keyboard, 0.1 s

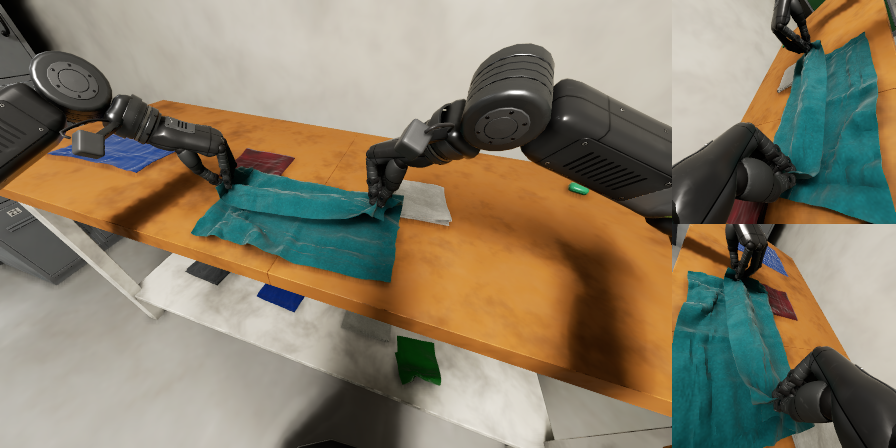R 86 247 331, -4 100 6, -58 -7 81, 0, tips 13 41 125, 21 51 126, 1 50 126, -13 47 122, -27 49 109. L -216 268 398, 13 98 18, -93 18 -33, 0, tips 16 -41 125, 21 -51 126, 3 -46 125, -12 -47 121, -27 -49 110. Head -10 30. Camera 1213, 3 69 73, 100 -4 0

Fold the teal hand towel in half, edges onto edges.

R> a4 f8 s10 L> a2 f4 s4 k2 e3 j2
